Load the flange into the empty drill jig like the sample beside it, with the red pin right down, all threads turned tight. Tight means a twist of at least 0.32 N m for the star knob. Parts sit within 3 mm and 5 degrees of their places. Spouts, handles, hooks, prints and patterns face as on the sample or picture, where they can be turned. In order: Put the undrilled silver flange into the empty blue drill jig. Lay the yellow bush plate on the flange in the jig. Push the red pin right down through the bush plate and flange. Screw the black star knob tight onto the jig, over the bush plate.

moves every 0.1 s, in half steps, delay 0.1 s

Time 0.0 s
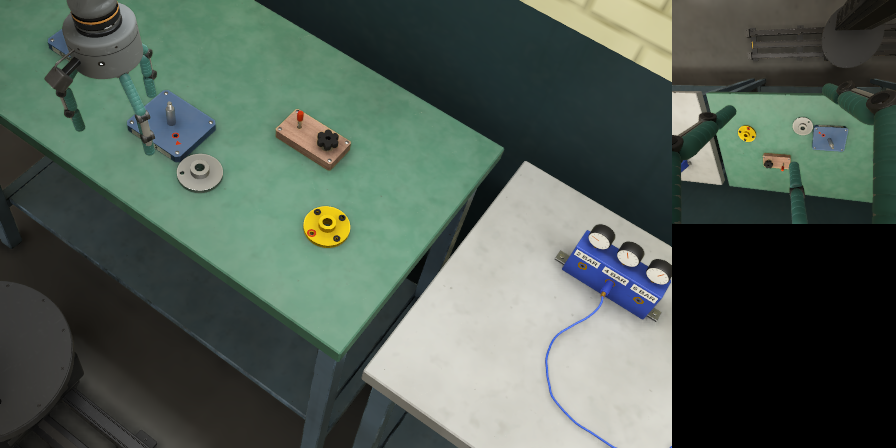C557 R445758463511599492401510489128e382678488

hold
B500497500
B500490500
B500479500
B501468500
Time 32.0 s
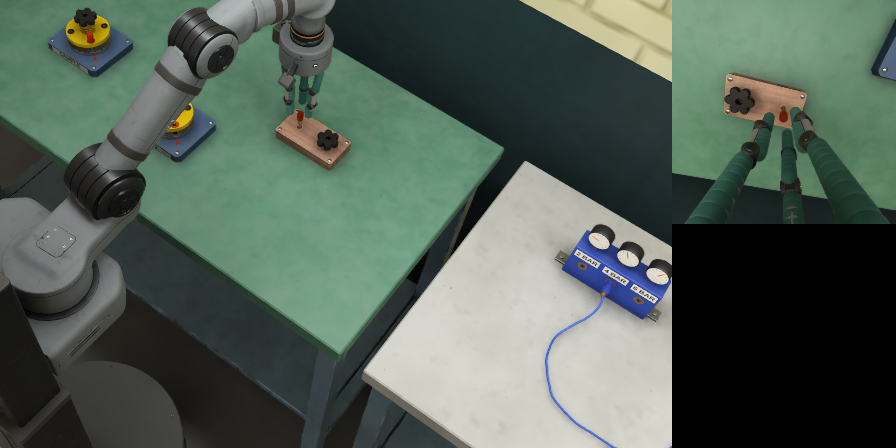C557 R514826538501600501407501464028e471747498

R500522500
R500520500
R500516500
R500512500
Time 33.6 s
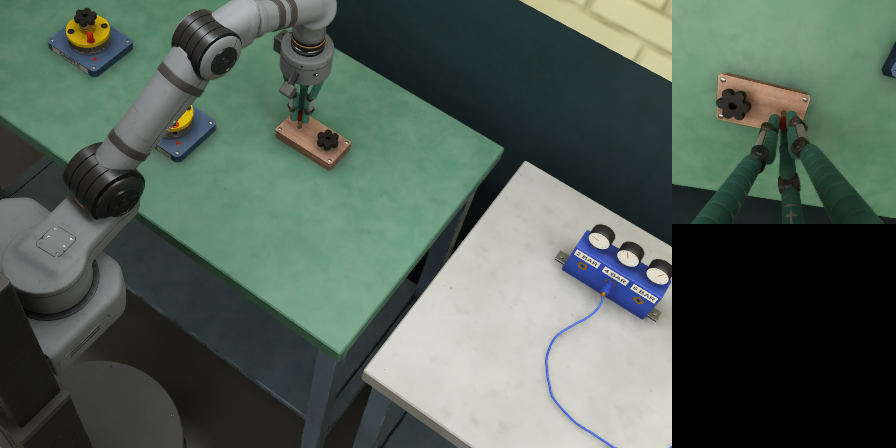C557 R515832539500600501407500464012e472749499

hold
R500494500
R500484500
R500472500
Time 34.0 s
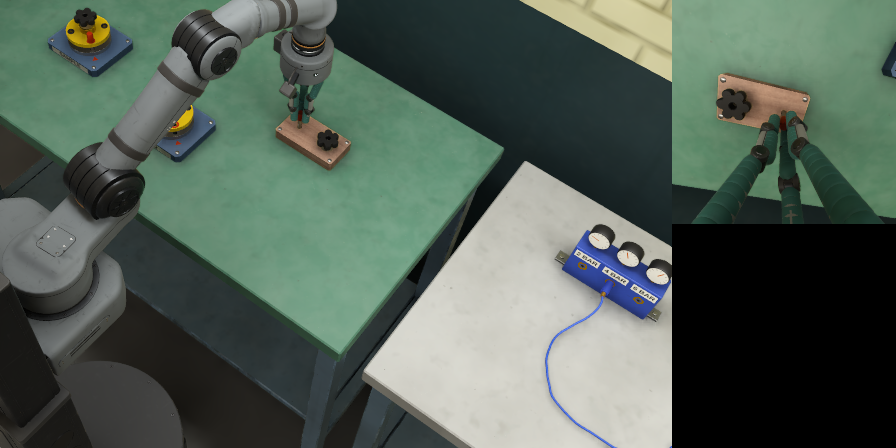C557 R515832539500600501407500464011e472749499

R500460500
R498452500500502500500
R494448500
R476452498500506500500
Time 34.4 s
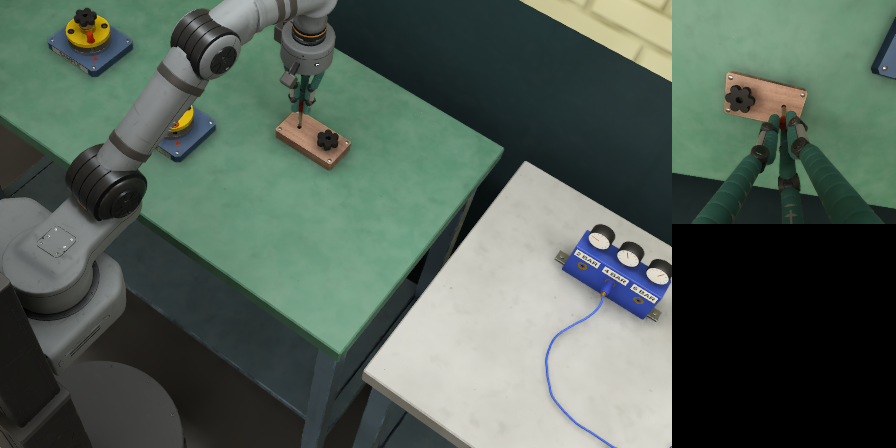C557 R514824539500600501406500465011e472747497

R456458493500510500500
R432468489498516500500
R414476485498522500500
R400482484498524500500e410454481
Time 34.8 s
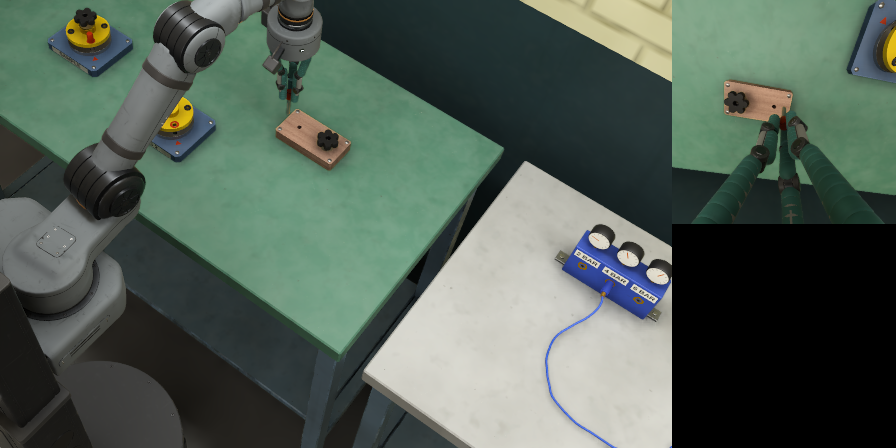C557 R506815537500600501404501472011e464740495

R394484484498526502500e408460479
R392486484498526502500
R396486482498526502500
R396486482498526502500
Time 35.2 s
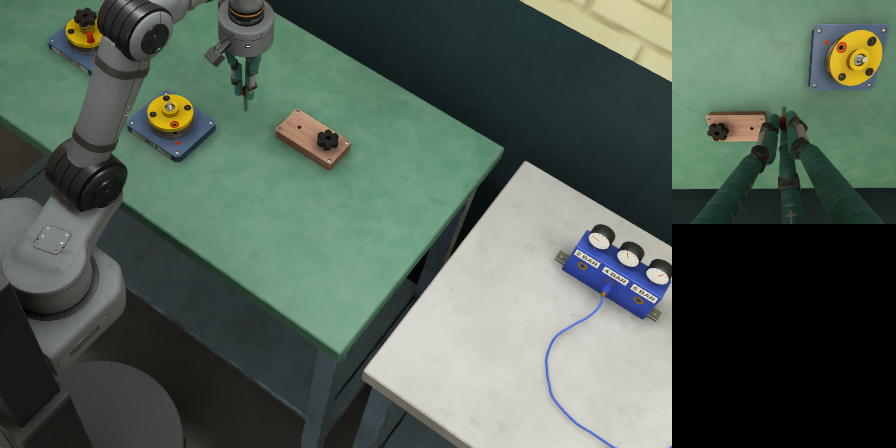C557 R483812534501600501400501491011e445731489

R396486484498526500500
R400492484498524500500
R412500487498522502500
R434512491500516502500
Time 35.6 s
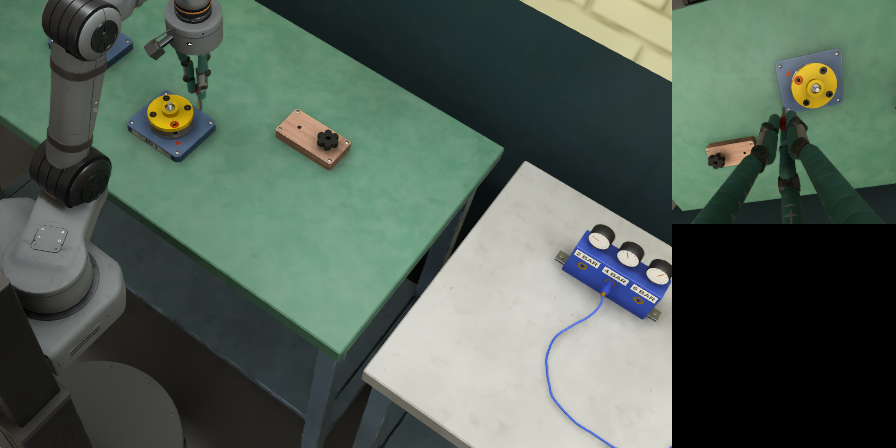C557 R461809530501600501400501510011e427725482

R458524493500510502500
R478530496500506502500
R492530500
R500522500
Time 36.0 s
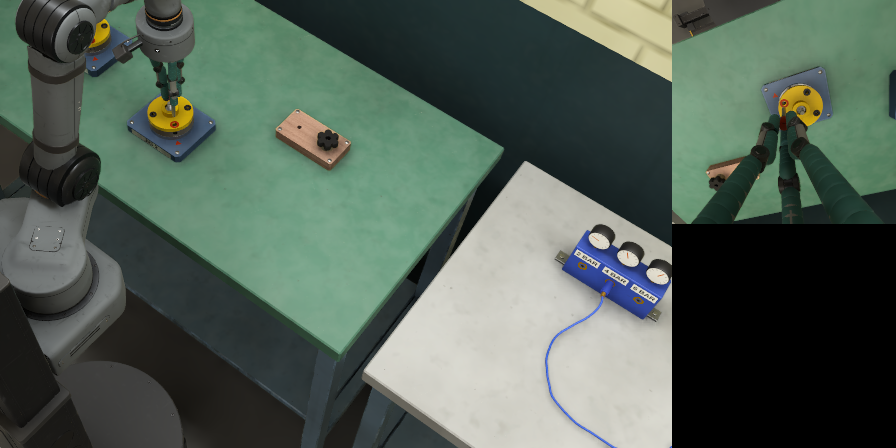C557 R451814529500600501402500519011e421724480

R500514500
R500506500
R500502500
hold
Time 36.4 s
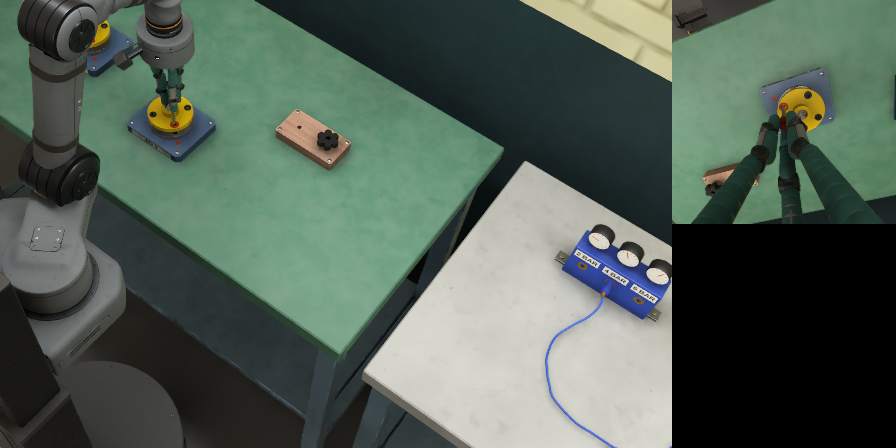C557 R451817529500600501402500519011e421725481

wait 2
R500502500
R500504500
R500508500498500498500
R500510500
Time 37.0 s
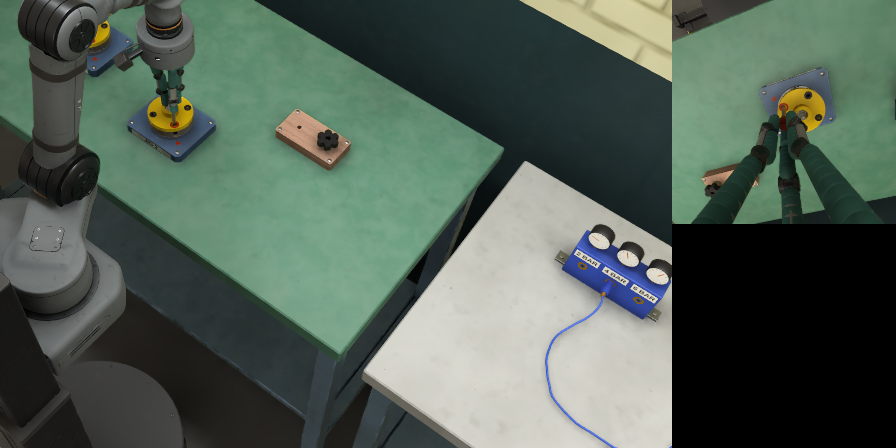C557 R451818529500600501402500519011e421725481

R500512500
R500512500
R500510500
R500510500
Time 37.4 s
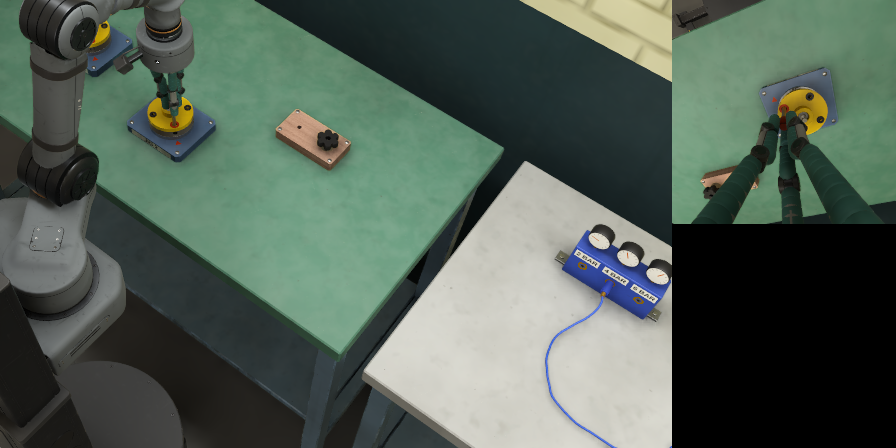C557 R451820529501600500402501519011e421725482

R500512500
R500512500
R500510498
R500510498
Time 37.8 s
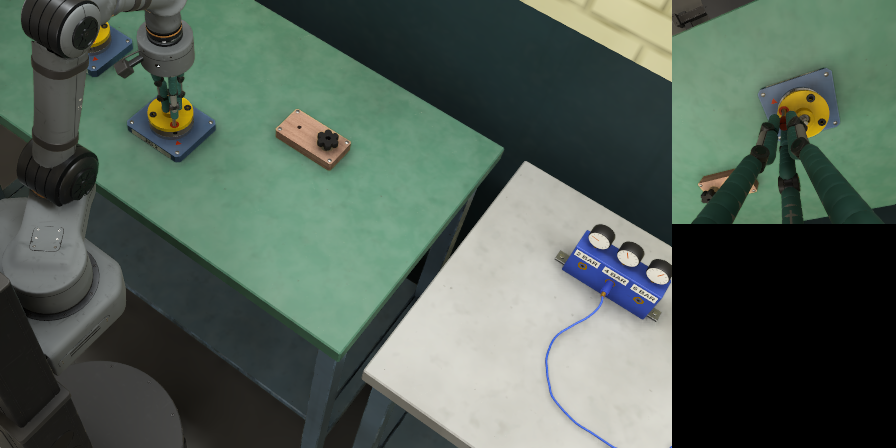C557 R451823529501600500402501519011e422725483

R500510500
R500512500
R500512500
R500510500
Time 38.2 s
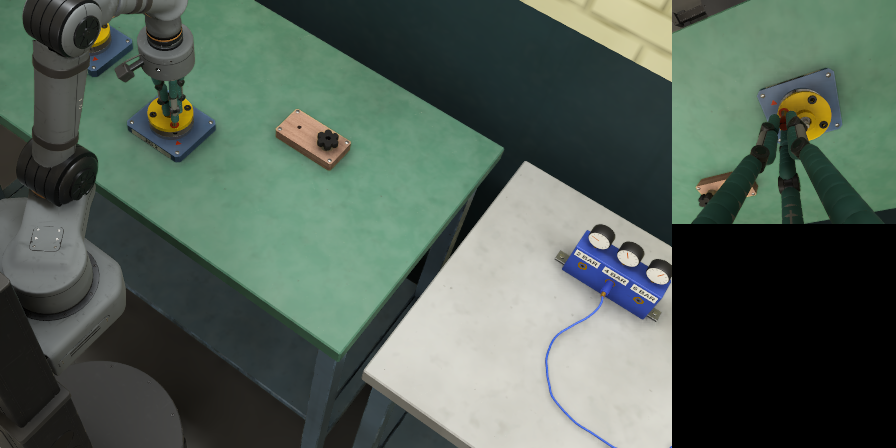C557 R451826529501600500402501519011e422726484

R500510500
R500512500
R500512500
R500510500
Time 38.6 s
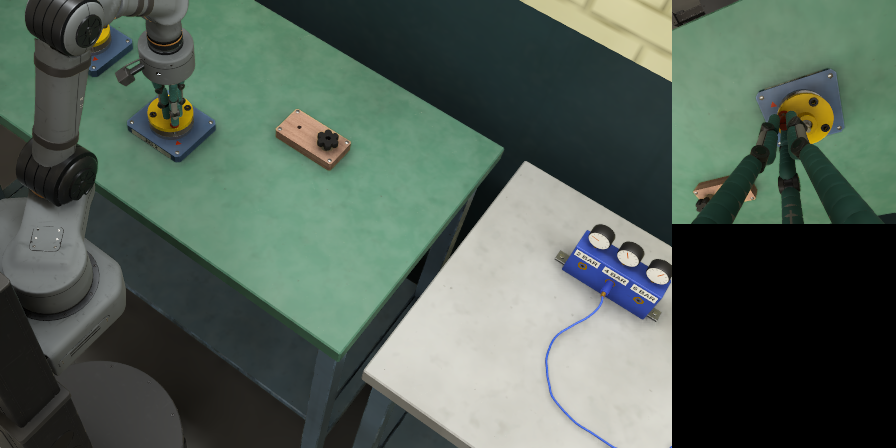C557 R451828529501600500402501519011e423726485

R500510500
R500510500
R500510500
R500510500
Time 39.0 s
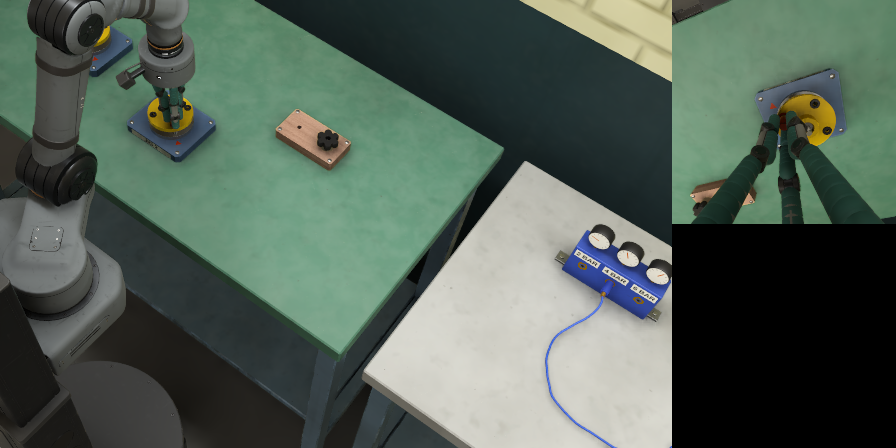C557 R451830529501600500402501519011e423726486

R500510500
R500506500
R500506500
hold
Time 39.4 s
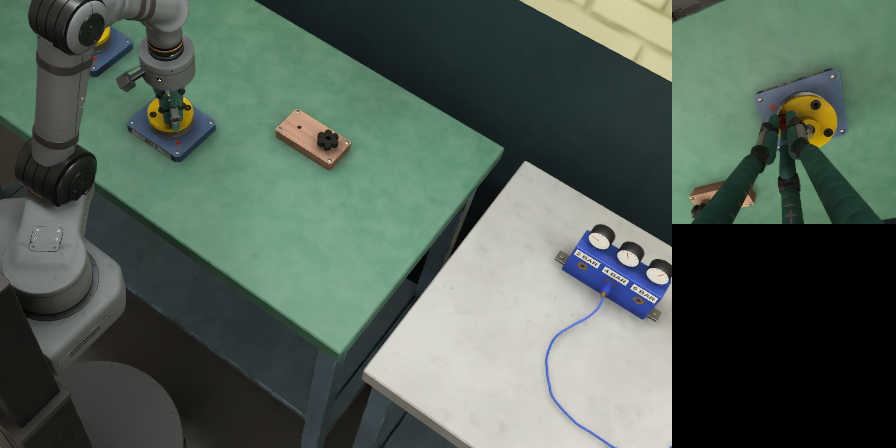C557 R451831529501600501402501519011e424727486

R500500500
hold
hold
hold
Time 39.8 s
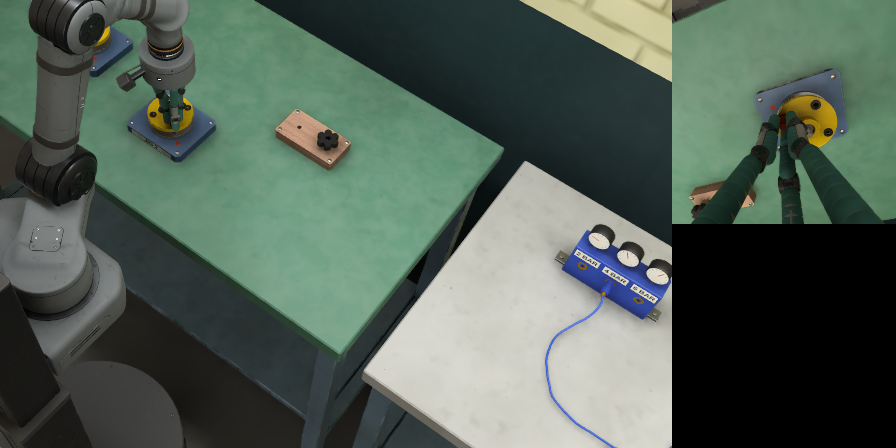C557 R451831529501600500402501519011e424727486

hold
hold
R500502500500500500512
hold
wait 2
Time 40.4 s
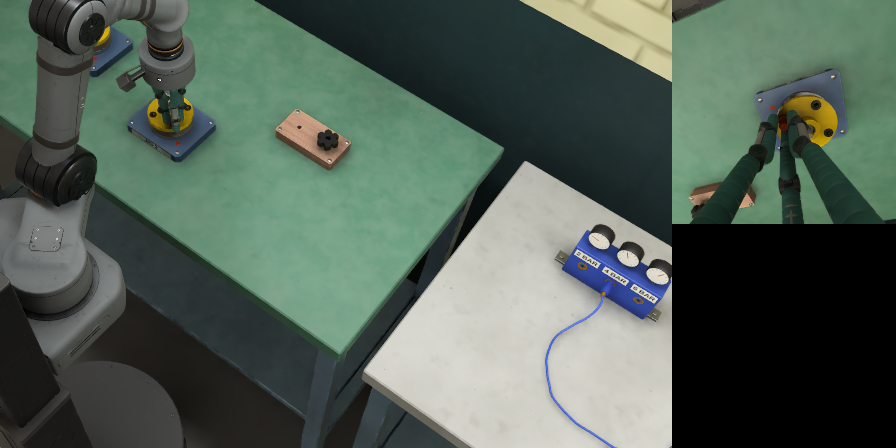C557 R451832529501600500402501519018e424727486

hold
hold
R500492500
R502482500
R504468500
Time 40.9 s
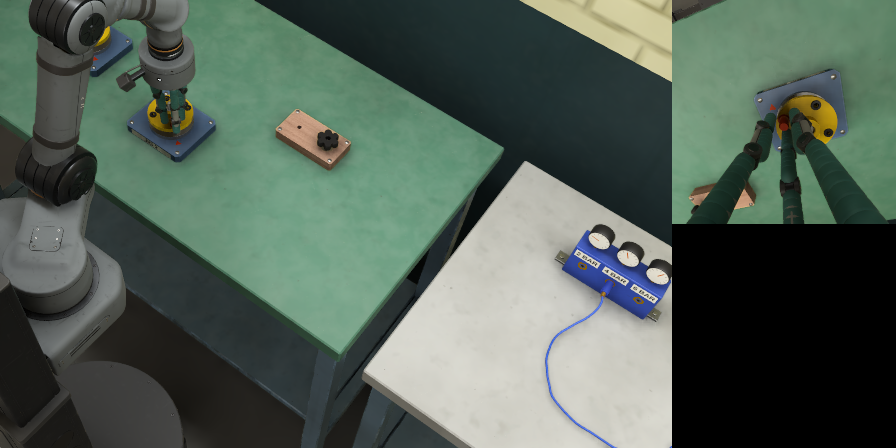C557 R451831529501600500402501519024e423727486

R508456500502500500540
R520454500508500496500
R534458501516498492500
R552466501522496488500
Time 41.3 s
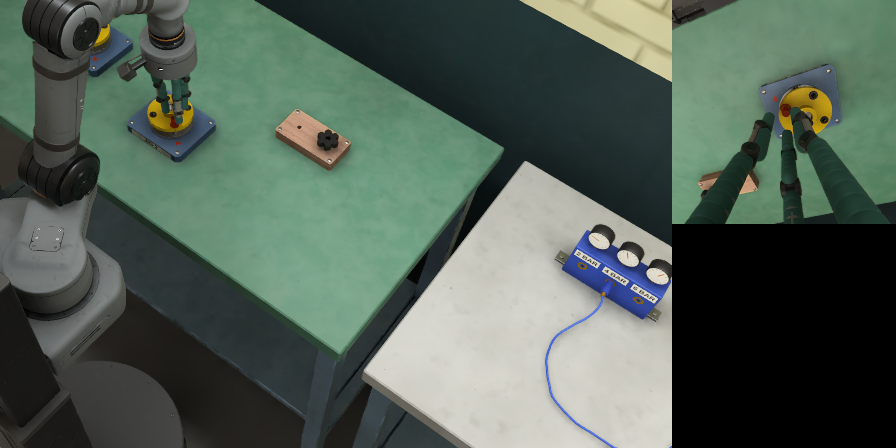C557 R453822529502600503402502519031e422725481

R566474503526496484500
R572484503528496480500
R574490503530496478500
R574494501528498476500
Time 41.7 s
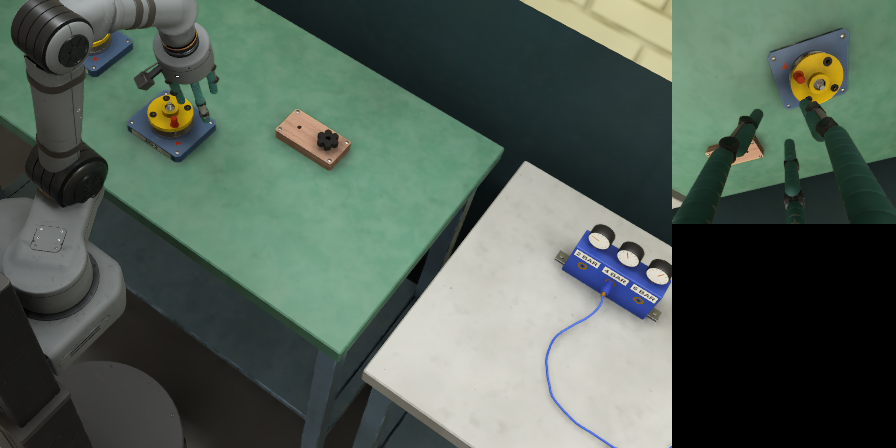C557 R466817529513597522402509517064e421723472

R576498501526498474500
R574502503524498474500
R574504501520498476500
R574506497508498482500
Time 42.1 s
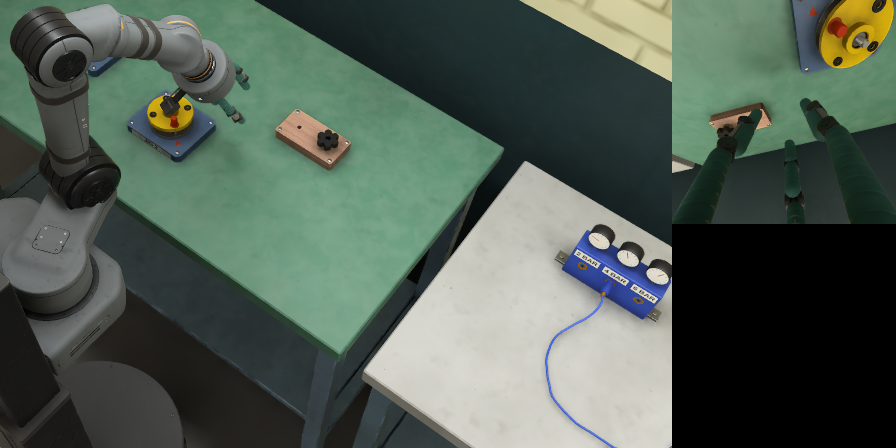C557 R482816530529586541404523518064e423723466

R572508497498498492500
R568508501486498504500
R568510499476498512500
R568512495472498518500
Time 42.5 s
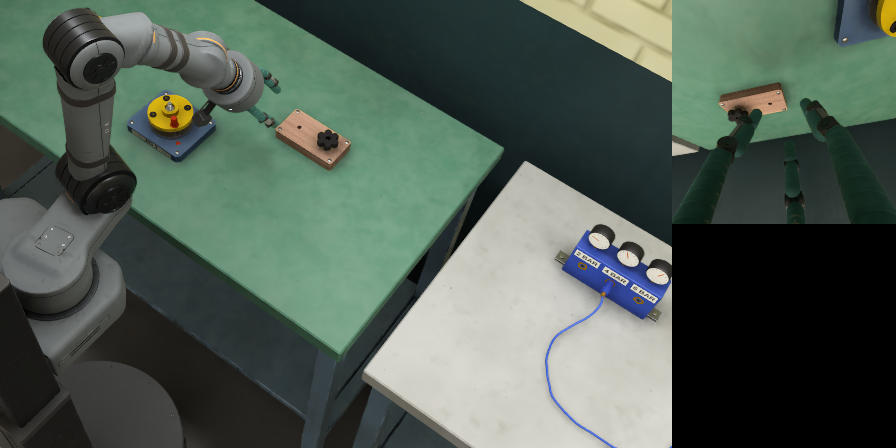C557 R498817529534585541406529516064e434723469

R570516493470498520500
R572518491470496520500
R570522495472496522500
R568524495476496522500
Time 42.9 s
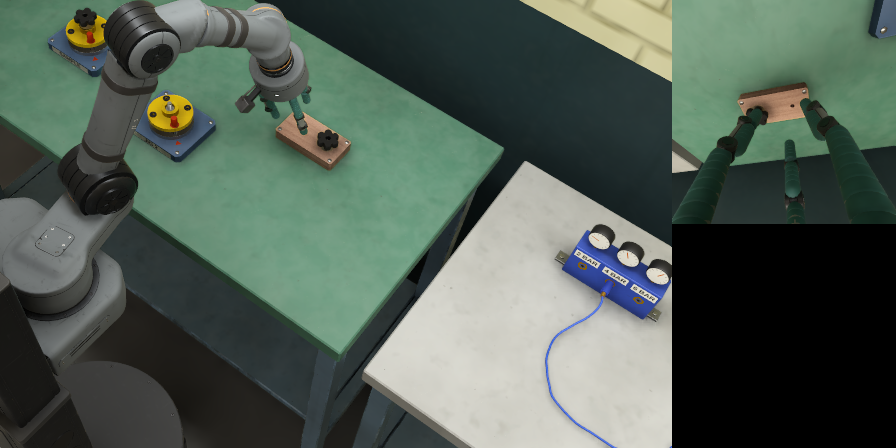C557 R513821528520596521402518509064e454730480

R564526497478496522500
R552526497482498518500
R538526499488498512500
R520518500494498506500
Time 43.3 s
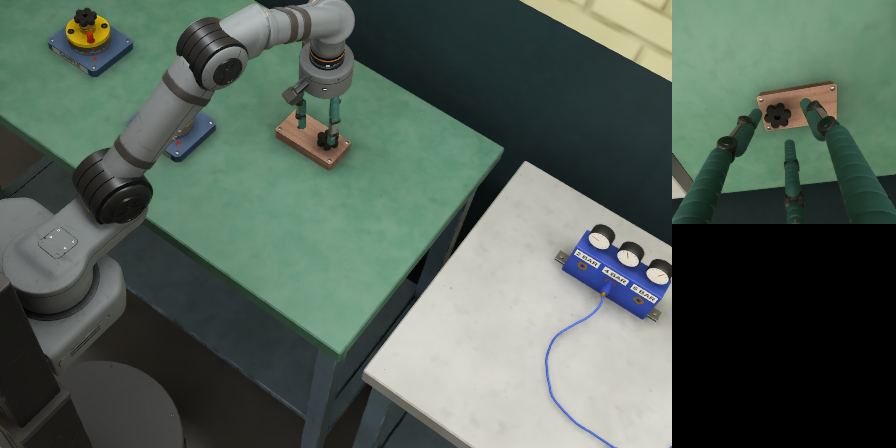C557 R527826527503600503400503504064e478745489

R508512502
R502506502500500500500
hold
hold
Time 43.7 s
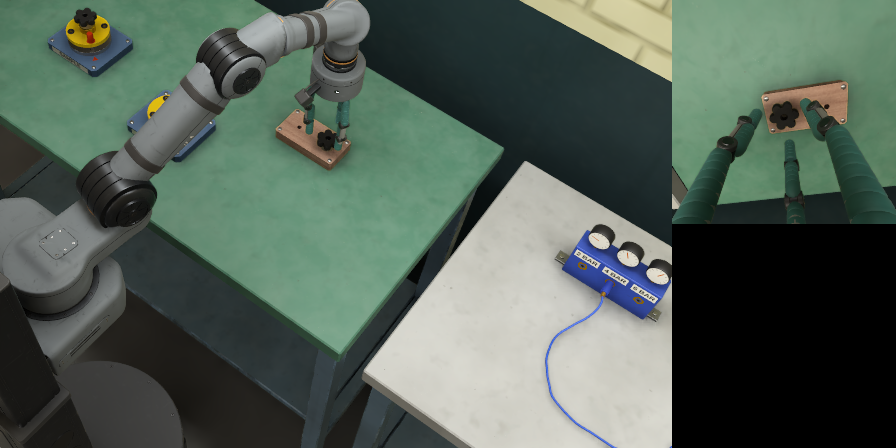C557 R529830527500600500400500503064e483751491

hold
R500504502
R500508502
R500516500
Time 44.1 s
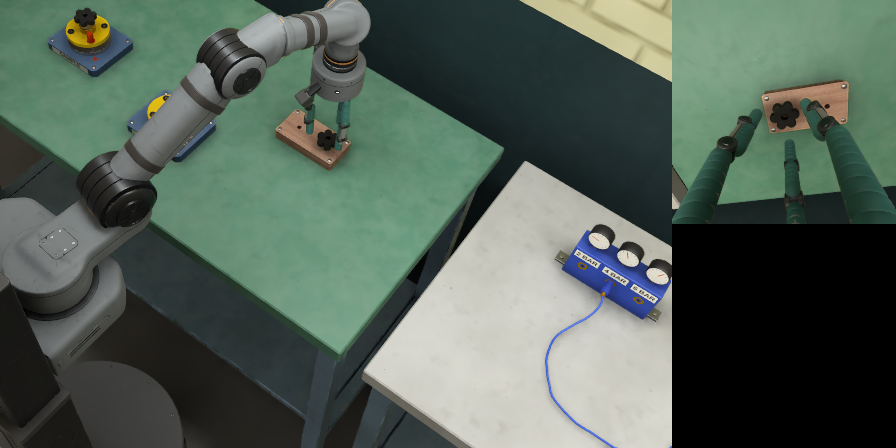C557 R529830527500600500400500503064e483751491

R500520500502500500500
R498522502
R498520502
R500516500
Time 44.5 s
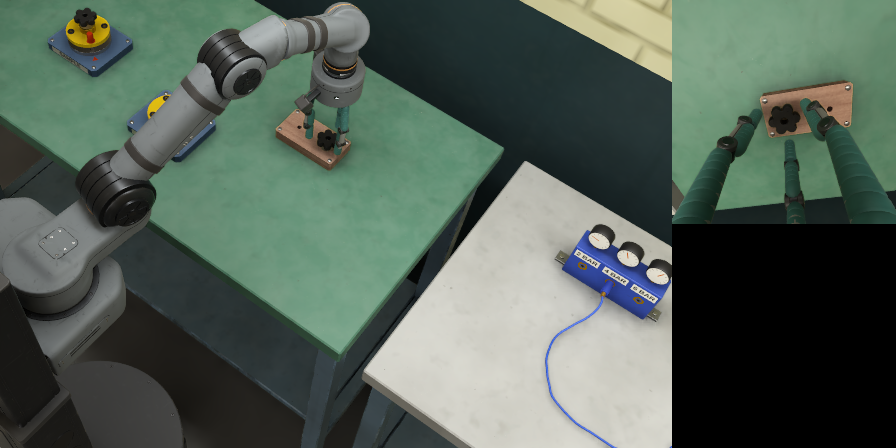C557 R529834527500600501400500504064e483752492

R502508498
hold
R500500500
R500500502500500500460
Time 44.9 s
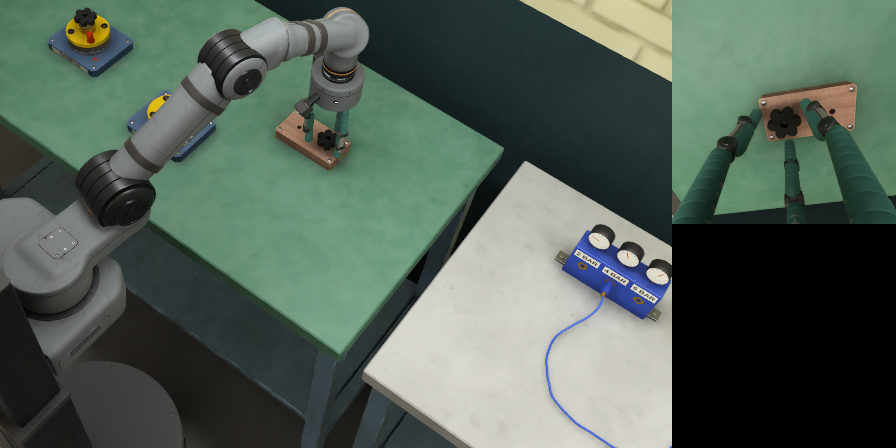C557 R529836527500600501400500504064e483752492

R500500502500500500460
R500500500500500500460
R500500498500500500460
R500500500500500500460
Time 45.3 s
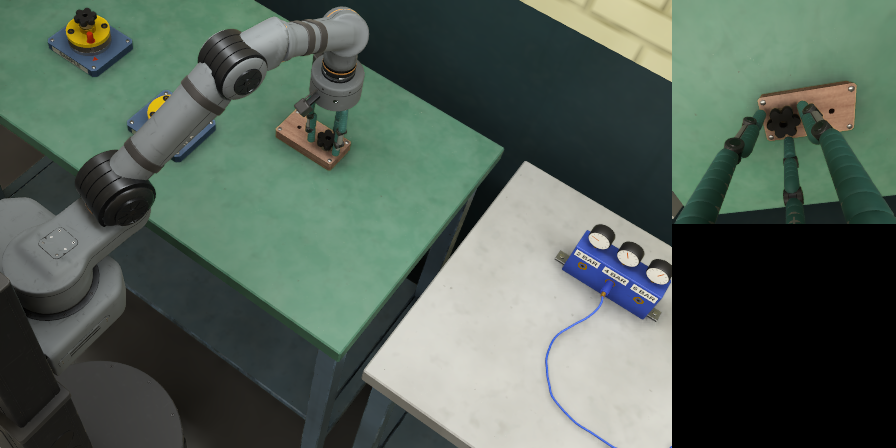C557 R529836527500600501400500504049e483752492

R500500500500500500460
hold
hold
hold
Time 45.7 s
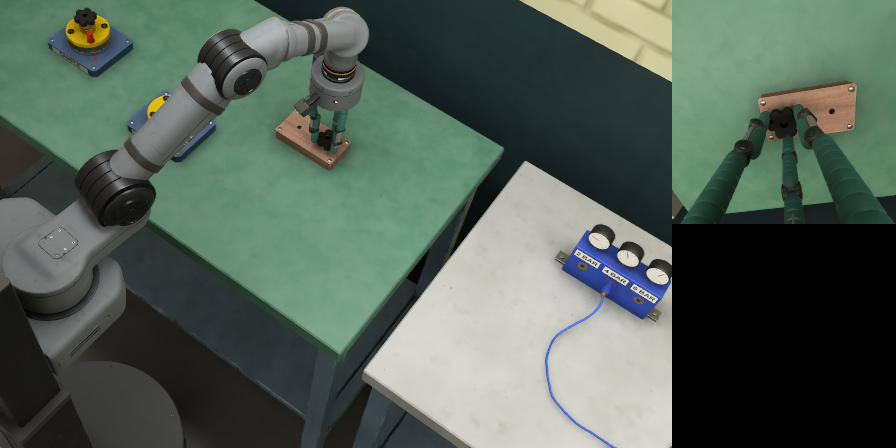C557 R529836527500600501400500504038e483752492

hold
hold
hold
R500494500
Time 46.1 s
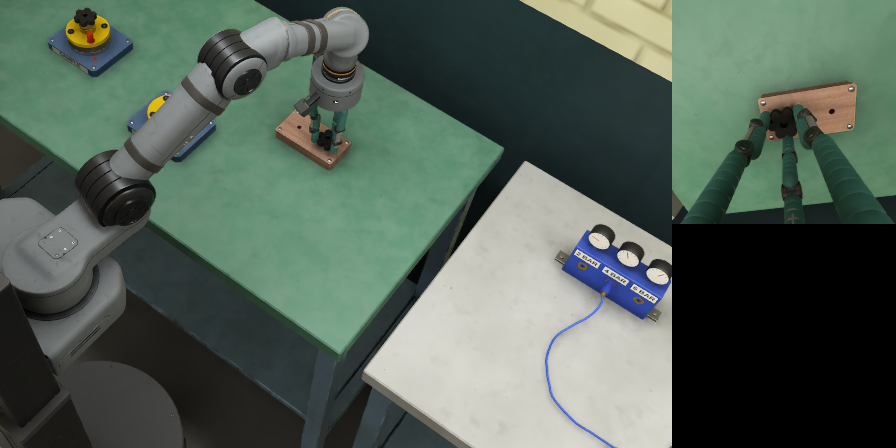C557 R529836527500600501400500504037e483752492

R496488500500498500500
R484478502500490500500
R470474504500480500500
R448472507498464500500
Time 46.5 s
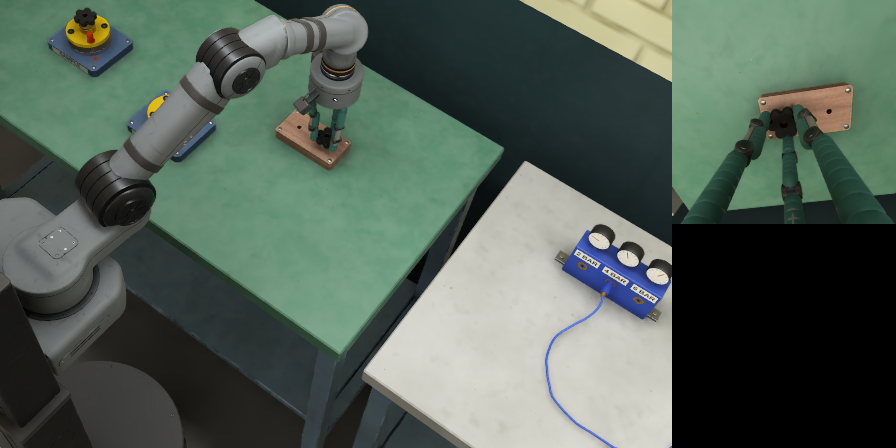C557 R528834527500600501400500501037e482750491

R428474509498452500500
R412476513498442500500
R402478512500436500500
R400480512498436502500
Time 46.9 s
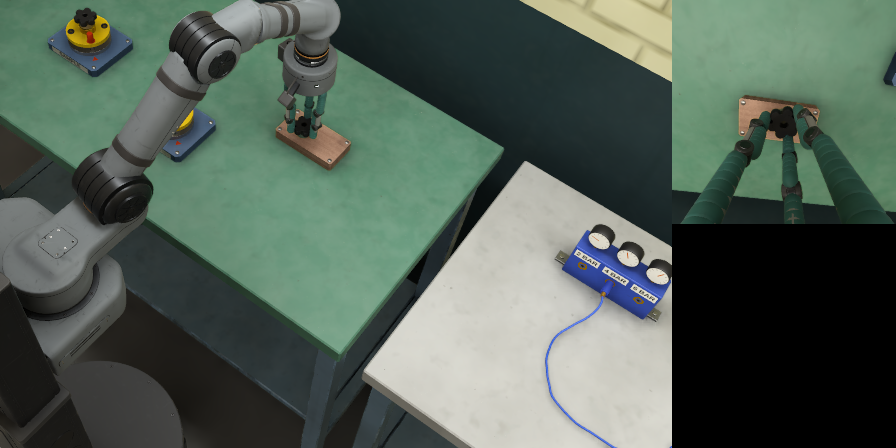C557 R514828529501600500406501467037e471741491

R402480510498436502500
R404480512498434502500
R402480512500434502500
R402480512500436502500
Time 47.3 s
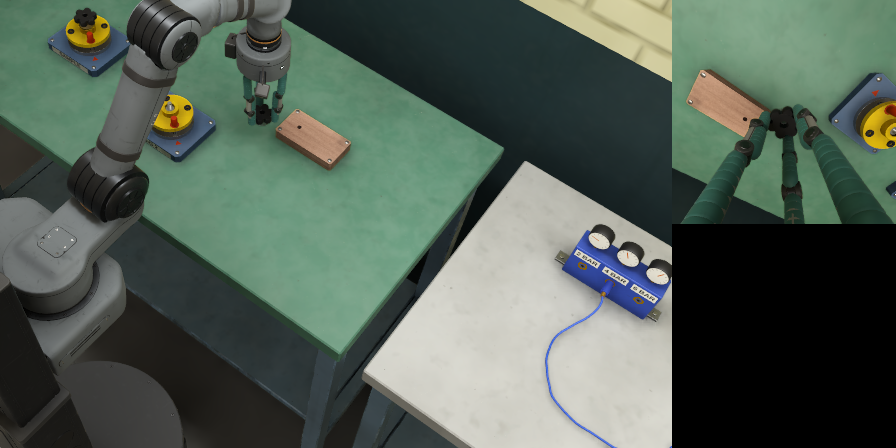C557 R492824532501600500433501426037e456733488

R402480512498436502500e440480491
R402482510498436502500e444484493
R402486512498434502500
R406490513500436502500
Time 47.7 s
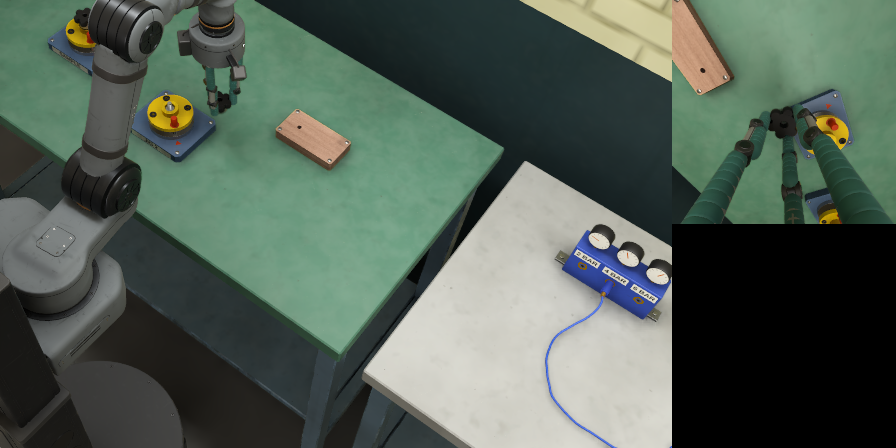C557 R471820534501600500476500403037e443728485

R412494511500442502500
R428502509500452502500
R446508507498464502500
R470508504500480502500
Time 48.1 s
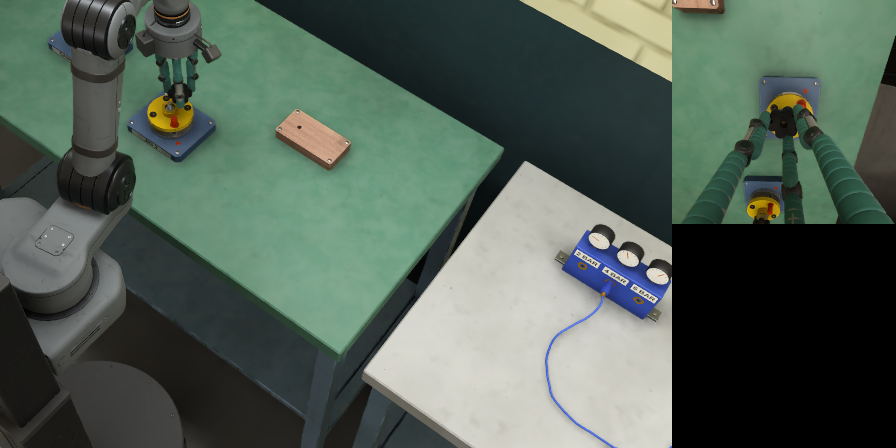C557 R452819536501600500519500402037e435726483

R488508502500492500500
hold
hold
hold
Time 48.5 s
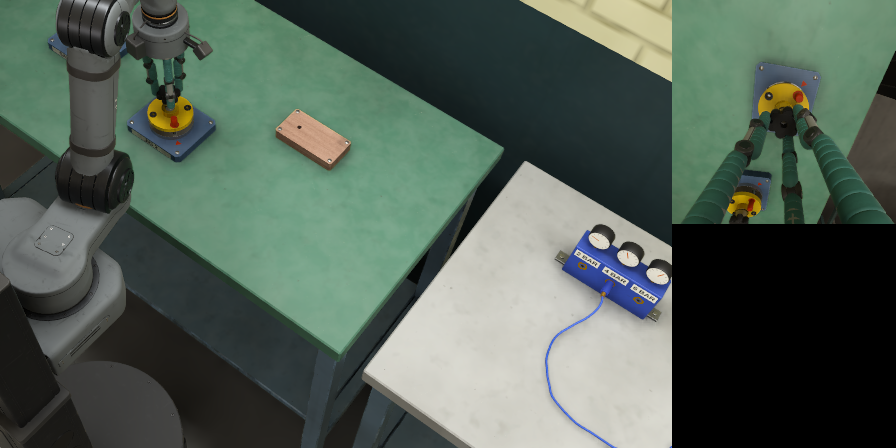C557 R448820537500600500529500404037e433726484

R500500500500496500500
R500502500500490500500
R500504500502480502500
R502504500502470502500
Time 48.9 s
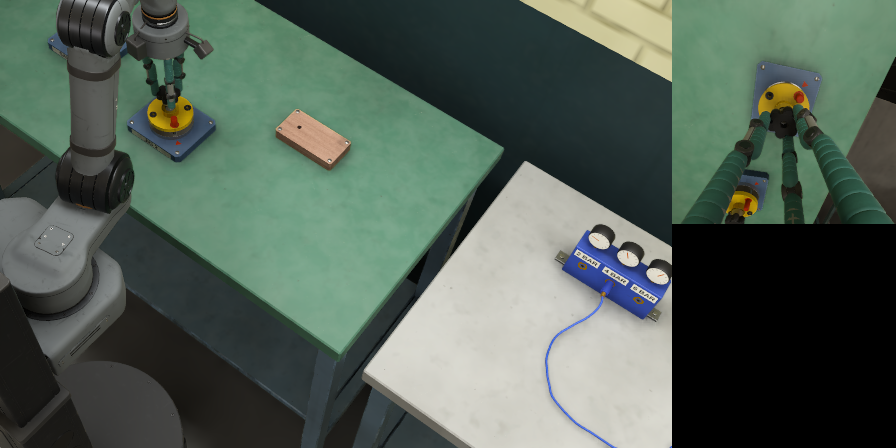C557 R448821537500600500534500406037e433726484

R502504500500470500500
R502506500500476500500
R500508502500484500500
R500510500500492500500
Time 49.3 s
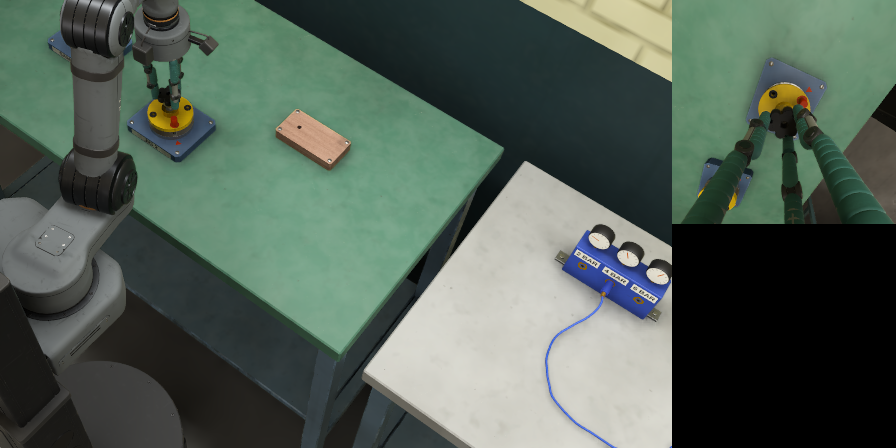C557 R448822537500600500552500414037e434726484

R500510500
R500512500
R500510500
R500500500500500500500
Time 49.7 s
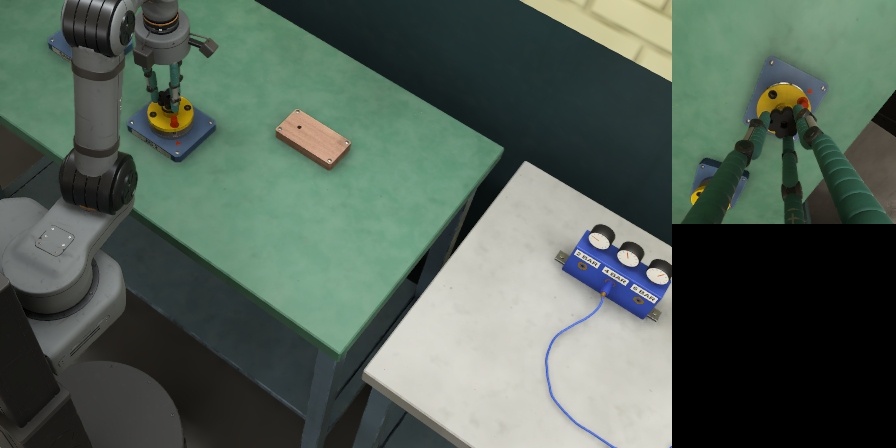C557 R448824537500600500554500416037e435726485

hold
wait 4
R502500502502500500500
hold
hold
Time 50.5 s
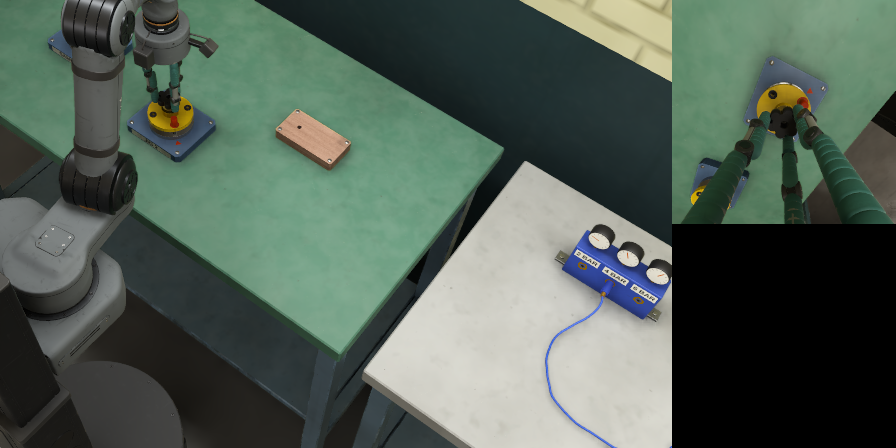C557 R448824537500600500554500416037e435726485

R502502502502522500500
R502502502502548500500
R502502502500576500500
R502502502500596500500
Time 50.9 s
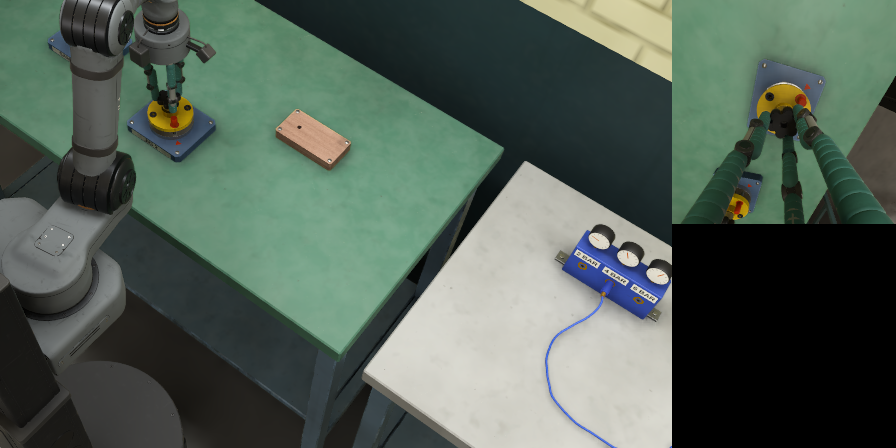C557 R448824537500600500532500405037e434726485

R502502502500606500500
R502502502500608500500
R502502502500608498500
R502502502500608498500
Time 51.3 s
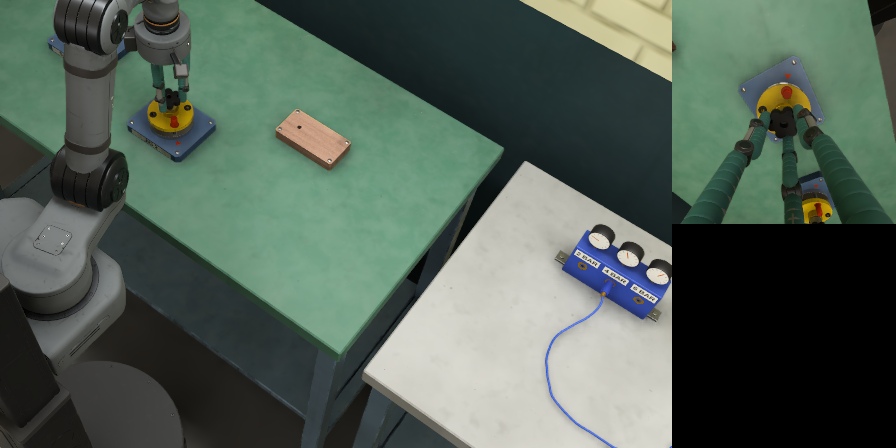C557 R448824537499600501456500410037e432726486

R502502502500608500500
R502502502500608500500
R500502502498608500500
R500502502498608500500
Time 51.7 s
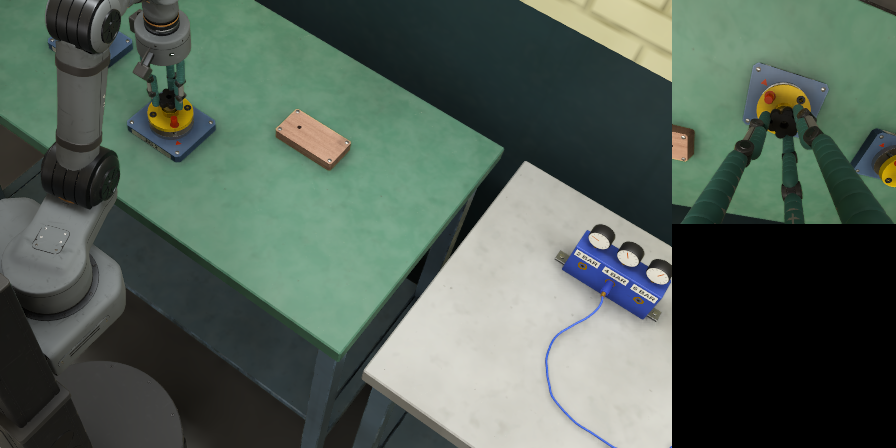C557 R448824537499600501405500469037e429726486

R500502502498608500500
R500502502498608500500e480504512
R500502502498608500500
R500502502498608500500
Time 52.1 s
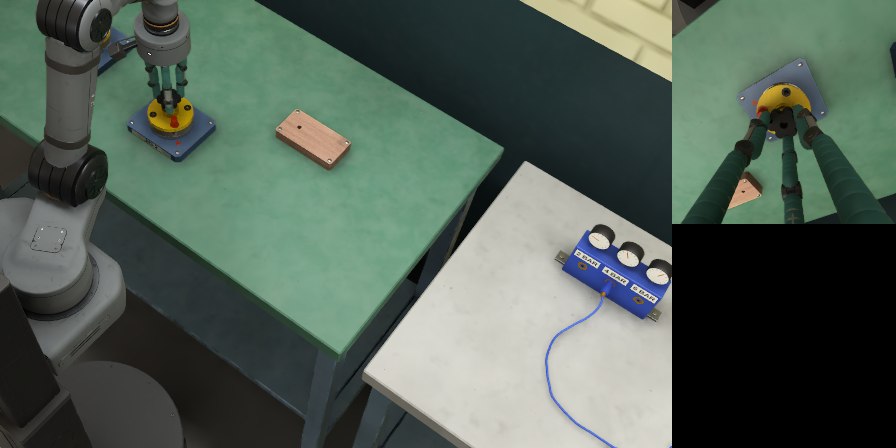C557 R448824537500600501411499546037e426727487

R500502502498608500500
R500502502498608502500
R500502502498608502500
R500502502498608502500
